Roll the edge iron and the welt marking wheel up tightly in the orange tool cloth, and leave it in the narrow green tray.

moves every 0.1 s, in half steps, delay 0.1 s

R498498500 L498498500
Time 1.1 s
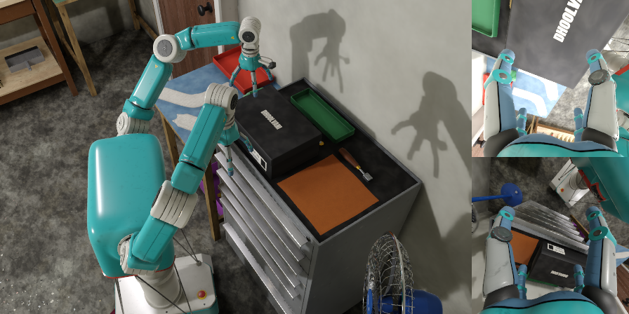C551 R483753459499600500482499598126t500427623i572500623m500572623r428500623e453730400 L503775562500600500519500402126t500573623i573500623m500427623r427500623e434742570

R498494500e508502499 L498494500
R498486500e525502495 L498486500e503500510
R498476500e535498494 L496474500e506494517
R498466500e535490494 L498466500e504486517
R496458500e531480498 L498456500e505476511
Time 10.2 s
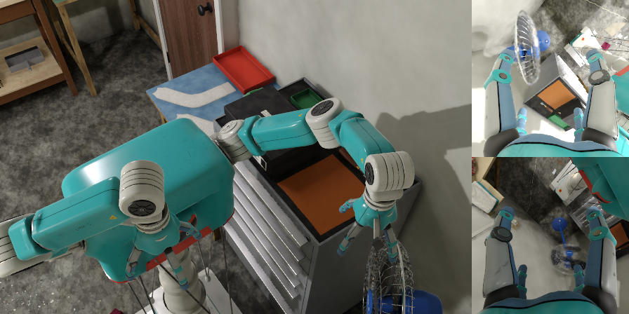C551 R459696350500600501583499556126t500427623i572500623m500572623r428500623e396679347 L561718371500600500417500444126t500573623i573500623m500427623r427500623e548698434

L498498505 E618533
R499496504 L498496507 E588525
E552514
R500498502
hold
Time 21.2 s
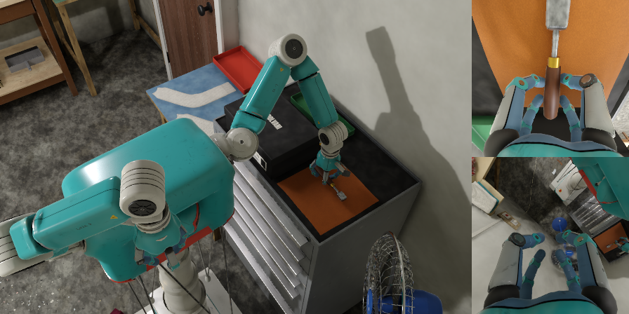C551 R459696350500600501583499556028t500479623i521500623m500521623r479500623e396679347 L562820483501600500476500403038t500527623i518500622m500475621r472500622e531715524

L492498492
hold
hold
L500512500
L500524498
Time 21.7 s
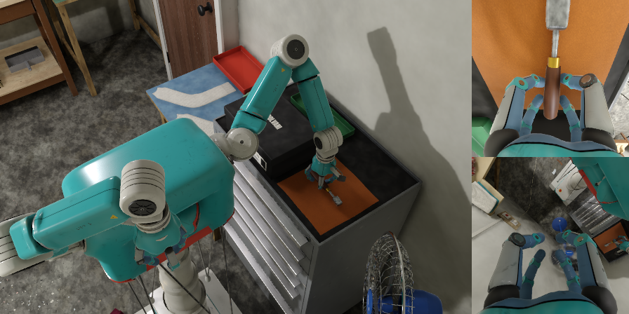C551 R459696350500600501583499556028t500479623i521500623m500521623r479500623e396679347 L561821482500600500476500403038t500527623i518500622m500475621r472500622e533715523

L500526498
L500522500
L498518502
L498516500i496500499m501500500r501500500
Lt500499500i499500500
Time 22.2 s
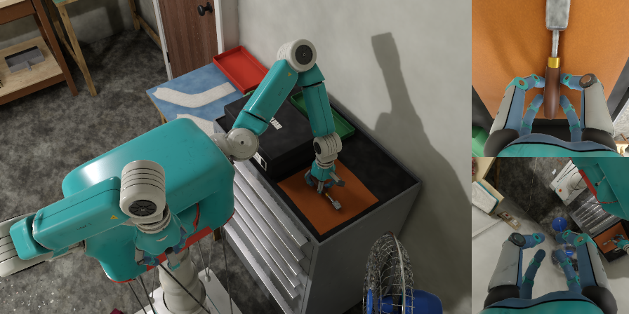C551 R459696350500600501583499556028t500479623i521500623m500521623r479500623e396679347 L561827481500600500476500403038t500527623i518500622m500475621r472500622e538717521

L500502500t500501500i501500500m500499500r499500500
Lt500502500i502500500m500498500r498500500
Lt500504500i503500500m500496500r496500500
hold
Lm500499500r498500500
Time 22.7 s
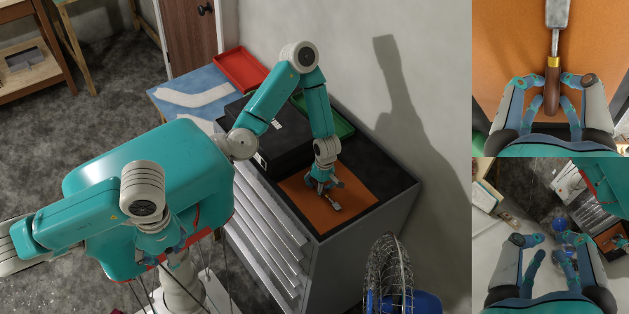C551 R459696350500600501583499556028t500479623i521500623m500521623r479500623e396679347 L561828481500600500476500403044t500530623i521500623m500473622r469500622e538718520

Li509500500m500499501r501500500
Lm500498501
Li508500500
Lm500498501
Lr500500501
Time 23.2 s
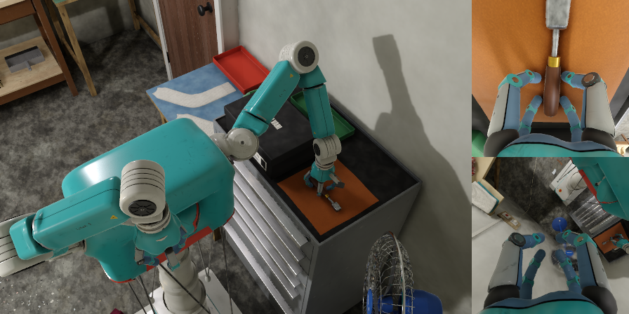C551 R459696350500600501583499556028t500479623i521500623m500521623r479500623e396679347 L561828481500600500476500403048t500531623i530500623m500470623r469500622e538718520

hold
L500492502
L500470502
L500444500e456484523
L502414494e440482529
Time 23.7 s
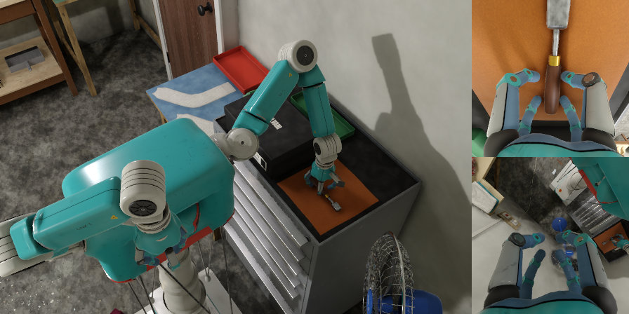C551 R459696350500600501583499556028t500479623i521500623m500521623r479500623e396679347 L562824481501600500476500403049t500531623i531500623m500469623r469500623e534716523

L504396488e436482527
L510390484e446486521
L512396480e462494515
L512414482e478498510
L508436486
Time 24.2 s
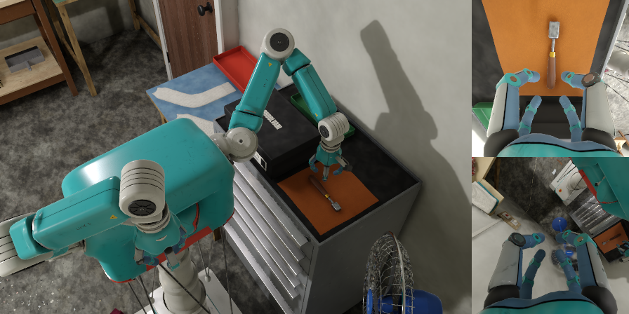C551 R459696350500600501583499556028t500479623i521500623m500521623r479500623e396679347 L564798477501600500476500403049t500531623i531500623m500469623r469500623e521713528

L506464492
L502488498
hold
hold
B500500502
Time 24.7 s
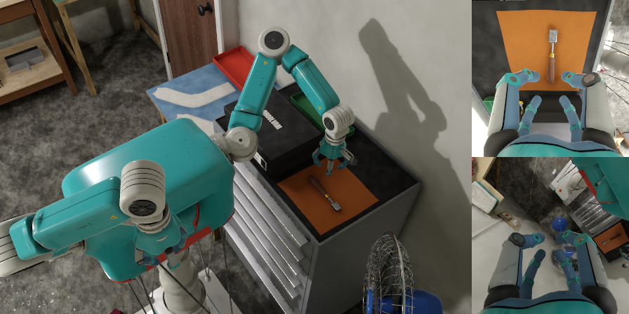C551 R459696350500600501583499556028t500479623i521500623m500521623r479500623e396679347 L564792476500600500476500403049t500531623i531500623m500469623r469500623e521713528

B501500507
B501500517
B502500528
Re498496506 L498496506 B503501536
R502498502 B503502542
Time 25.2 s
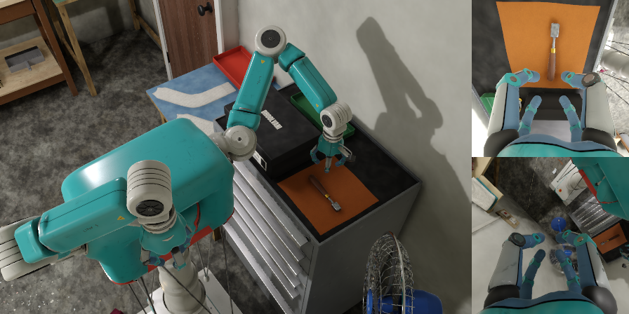C551 R464696351500600501579499561028t500479623i521500623m500521623r479500623e402678345 L561791484500600500483500401049t500531623i531500623m500469623r469500623e514713533

B503502550
B504503558
L498498502 B505504564
B506505568
B506506572
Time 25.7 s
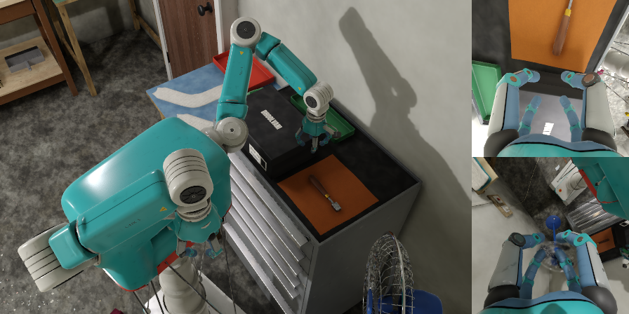C551 R482696357500600501564499577028t500479623i521500623m500521623r479500623e422678338 L548791508500600500504500400049t500531623i531500623m500469623r469500623e491713546

B506507574
R499498502 B506508576
B506510576
B507512577
B508514579
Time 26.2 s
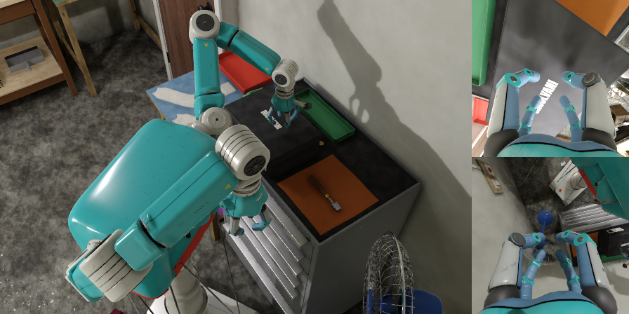C551 R503696372500600501539499592028t500479623i521500623m500521623r479500623e451678336 L522791535500600500533500406049t500531623i531500623m500469623r469500623e456713555

L501498503 B509515577
B509516571
B509517566
B508519563
B507520558
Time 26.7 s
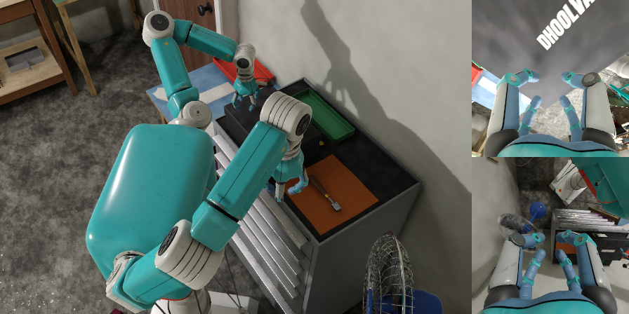C551 R519696390499600501512499599028t500479623i521500623m500521623r479500623e481678343 L492791553500600500558500418049t500531623i531500623m500469623r469500623e421713553

B506521551
L502498499 B505523545
B504524540
B504525533
B503526526
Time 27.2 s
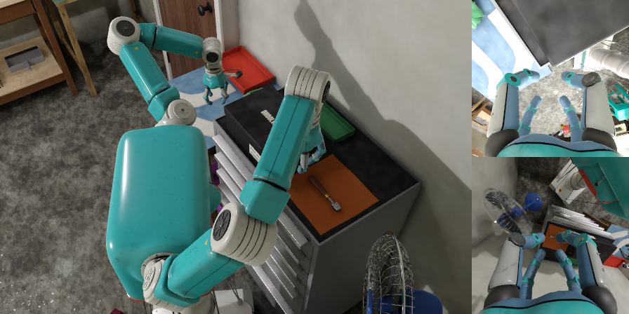C551 R528696408499600501489499599028t500479623i521500623m500521623r479500623e501678352 L466791560500600500575500434049t500531623i531500623m500469623r469500623e399713546

R500498500 B501526517
L502498499 B499527510
B499527509
B499528509
B501528514
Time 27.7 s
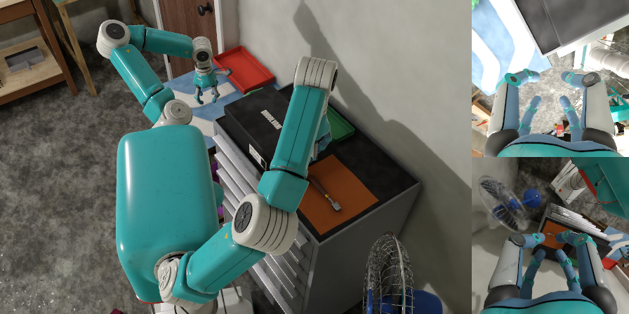C551 R531696412499600501485499599028t500479623i521500623m500521623r479500623e506678354 L461791561500600500578500437049t500531623i531500623m500469623r469500623e395713543

B505529529
B510529537
B514529540
B516529547
L497498499 B518530551
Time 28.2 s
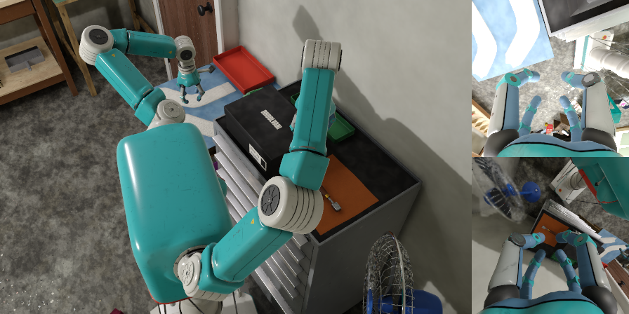C551 R538696429499600500468499595028t500479623i521500623m500521623r479500623e526678370 L444792563500600500588500452049t500531623i531500623m500469623r469500623e380713533

B517531547
L500498502 B515532541
B511533531
B507534516
B502536497
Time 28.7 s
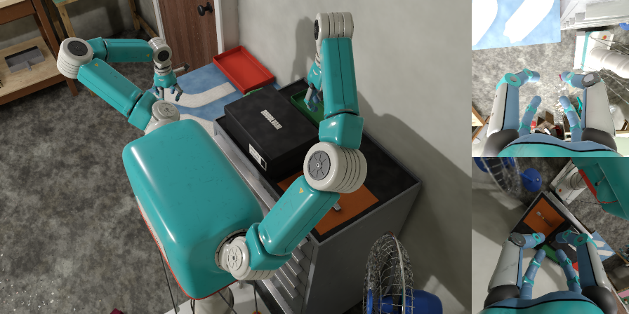C551 R545696452499600500447499585028t500479623i521500623m500521623r479500623e545678389 L423791562500600500596500473049t500531623i531500623m500469623r469500623e369713519

L500498500
hold
hold
hold
hold
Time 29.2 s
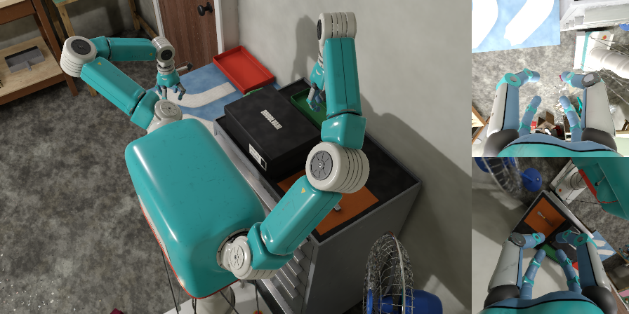C551 R546696448499600500451499587028t500479623i521500623m500521623r479500623e542678385 L428791563500600500595500469049t500531623i531500623m500469623r469500623e372713523

hold
hold
hold
hold
B500500500
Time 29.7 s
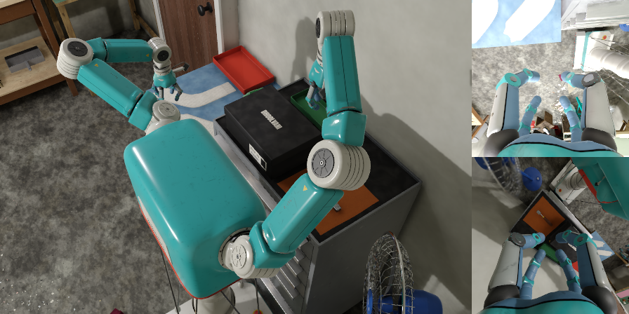C551 R545696449499600500450499586028t500479623i521500623m500521623r479500623e543678386 L426791563500600500595500470049t500531623i531500623m500469623r469500623e371713522

E489504
E464511
E430521
E398530
E375537
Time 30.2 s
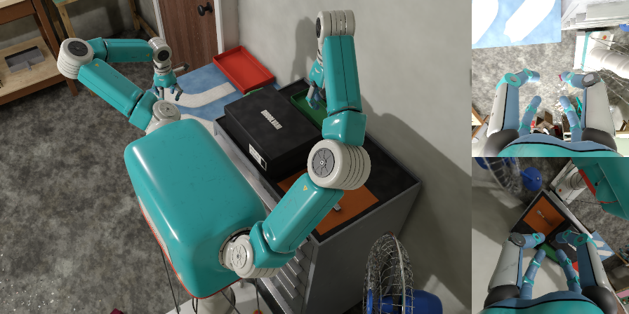C551 R545696449499600500450499586028t500479623i521500623m500521623r479500623e543678386 L426791563500600500595500470049t500531623i531500623m500469623r469500623e371713522

E366539
E372537
E393531
E428521
hold
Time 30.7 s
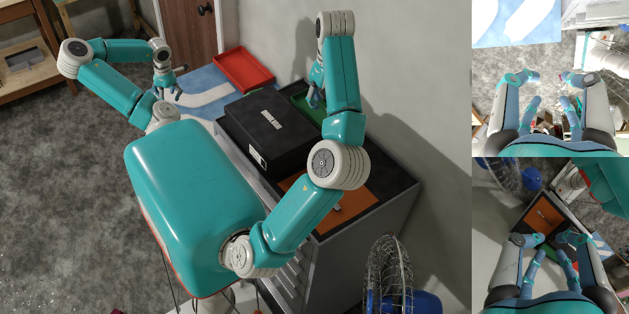C551 R545696449499600500450499586028t500479623i521500623m500521623r479500623e543678386 L426791563500600500595500470049t500531623i531500623m500469623r469500623e371713522

hold
hold
hold
hold
hold
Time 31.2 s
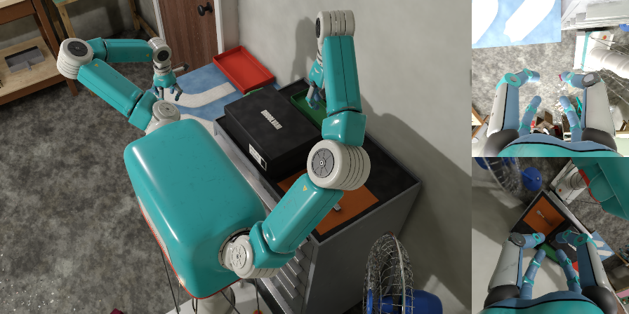C551 R545696449499600500450499586028t500479623i521500623m500521623r479500623e543678386 L426791563500600500595500470049t500531623i531500623m500469623r469500623e371713522

L503498499t500499500m500501500r501500500
L523498498500508500500t500491500i492500500m500509500r506500500
L550498497500516500500t500490500i490500500m500510500
L578500494499522502500t500495500i494500501m500505500r506500500
L595500493497528501500t500496500i496500500m500505500r506500500
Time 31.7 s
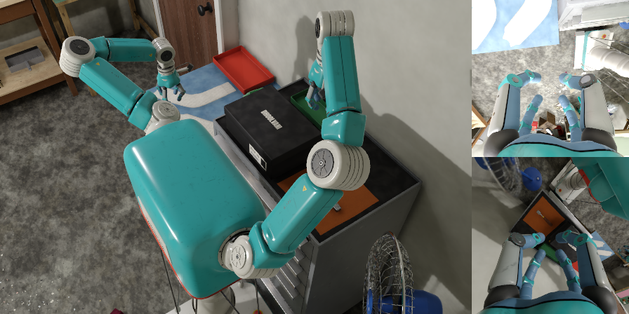C551 R545696449499600500450499586028t500479623i521500623m500521623r479500623e543678386 L433791562500600500593500463034t500523623i524500623m500476623r473500623e375714530

L605498492498530499500t500499500i499500500m500501500r502500500
L605498492500530500500t500495499i494500498m500507498r506500498
L604498491500530500500t500499500i498500500m500502500r503500500
L604498491498532499500t500497499i495500498m500505498r506500498
L605500492498532499500t500501501i501500501m500499501r500500501
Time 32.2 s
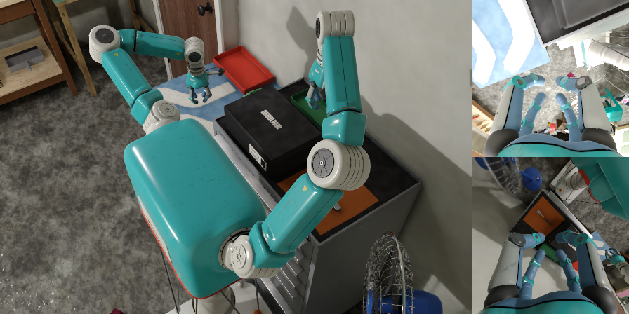C551 R545696449499600500450499586028t500479623i521500623m500521623r479500623e543678386 L464792560499600499577500436026t500520623i520500623m500481623r480500623e394723553

L604500494498530499500t500501500
L605498492498530499500
L604498491500532500500e604532542
L604498491500532500500m500499500e606526531
L604498491500530500500
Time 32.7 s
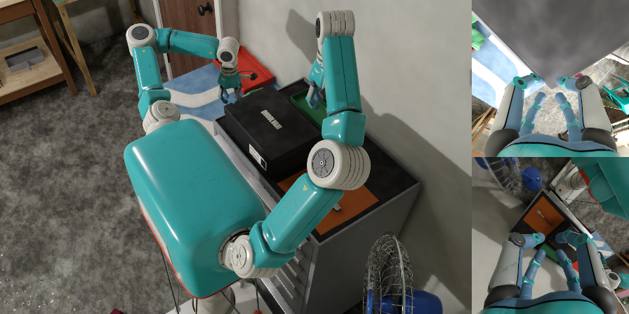C551 R545696449499600500450499586028t500479623i521500623m500521623r479500623e543678386 L490792558498600498558499418028t500521623i521500623m500480623r479500623e421732567

L604500491498530499500
L604500491498530499500
L604498491500532500500
L603498493500532500500
L605498492498530499500
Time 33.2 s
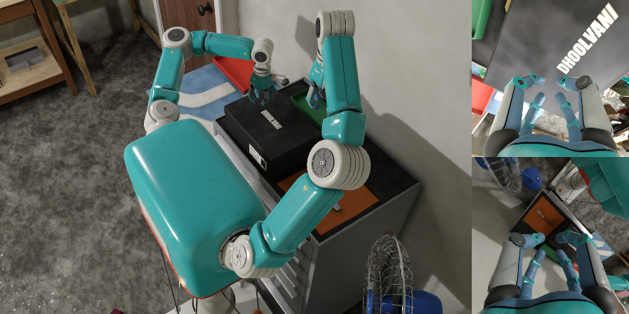C551 R545696449499600500450499586028t500479623i521500623m500521623r479500623e543678386 L518792556497600498532499405028t500521623i521500623m500479623r479500623e450739567

L604498491498530499500
L601498492500530500500
L604498491501532498500
L603498493501532498500
L600502494498530499500
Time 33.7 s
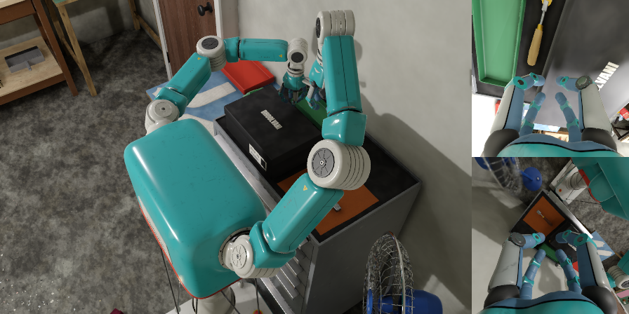C551 R545696449499600500450499586028t500479623i521500623m500521623r479500623e543678386 L547792554496600497504497400028t500521623i521500623m500479623r479500623e479742555

L580526495498532499500
L555552496501532498500
L526560500501526498500
L506550502500518500500
L499528502500510500500
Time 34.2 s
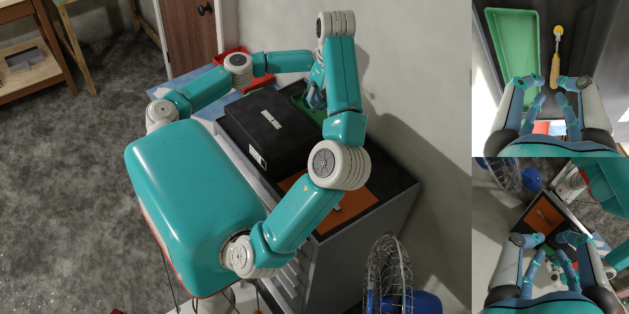C551 R545696449499600500450499586028t500479623i521500623m500521623r479500623e543678386 L562804553495600497476496403028t500521623i521500623m500479623r479500623e493749542

hold
hold
hold
hold
hold
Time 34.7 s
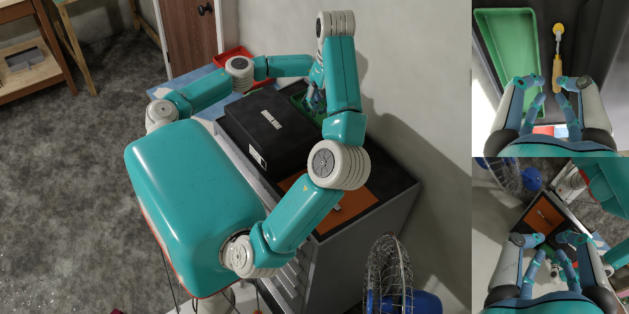C551 R545696449499600500450499586028t500479623i521500623m500521623r479500623e543678386 L562806553495600497475496403028t500521623i521500623m500479623r479500623e493750542

L497496498
hold
hold
L498496499
hold
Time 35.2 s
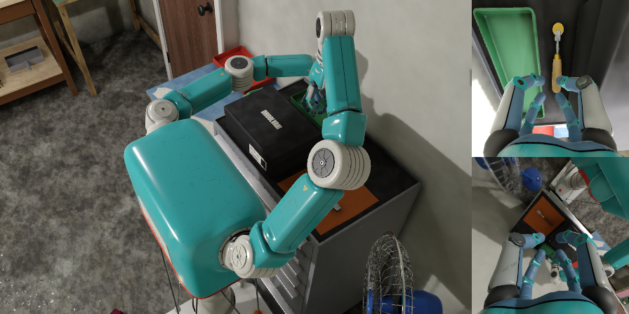C551 R545696449499600500450499586028t500479623i521500623m500521623r479500623e543678386 L562806553495600497475496403028t500521623i521500623m500479623r479500623e493750542

hold
L500514486499500502500
L501536472498500503500
L501554462496500507500
L501562458495502508500
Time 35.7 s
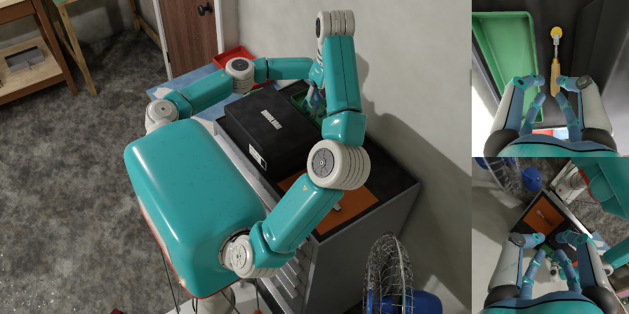C551 R545696449499600500450499586028t500479623i521500623m500521623r479500623e543678386 L563813548492600496475494403028t500521623i521500623m500479623r479500623e495753540

L500554467
L497542479499500502500
L495536490
L494534494
L495532497
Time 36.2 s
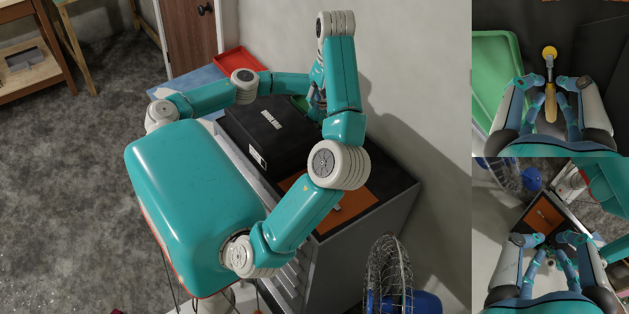C551 R545696449499600500450499586028t500479623i521500623m500521623r479500623e543678386 L562825543490599494475491404028t500521623i521500623m500479623r479500623e497760536

L497528498t500497500i495500500m500504500r505500500
L497518501502500497500t500496501m500501500r501500500
L497514501505500492500t500496500m500499500
L497514501505500492500t500495500i496500500m500499500
L499512502504500493500t500494500i496500501
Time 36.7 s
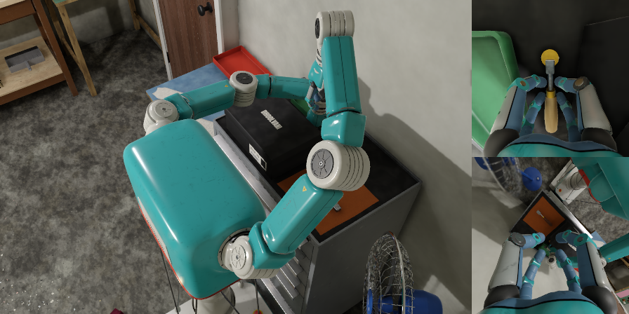C551 R545696449499600500450499586028t500479623i521500623m500521623r479500623e543678386 L562828542495600497475496403023t500517623i516500623m500480622r478500624e494761539

L499512502
L499512502499500497500t500495500i496500501m500499501
Lt500499499i499500500
Lt500494497i492500496m500509497r511500496
L496510502t500488493i484500491m500517492r520500491
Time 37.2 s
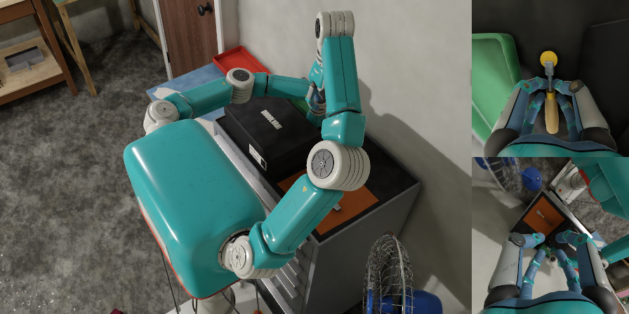C551 R545696449499600500450499586028t500479623i521500623m500521623r479500623e543678386 L563828542498600498474498403019t500512623i512500623m500480623r478500623e493761541

L498492503t500484490i479500486m500522488r525500487
L501470503t500486491m500518490r522500488
L510448507501500498500r516500492
L517440504503500495500t500487492i481500488
L531450485503500492500
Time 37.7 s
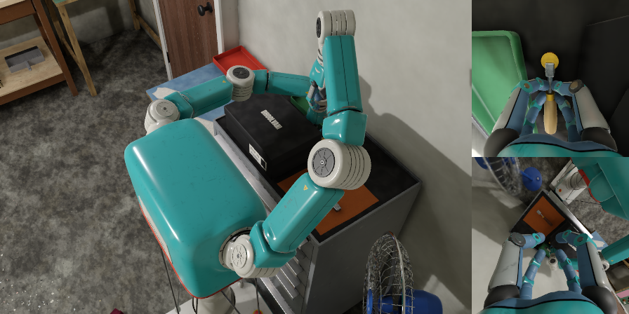C551 R545696449499600500450499586028t500479623i521500623m500521623r479500623e543678386 L565820544499600499474499403013t500510622i510500621m500484621r484500621e493757541

L546468463504500491500
L558486437503500488500
L561494421503500488500
L564498413502500487500
L562500412503500485500
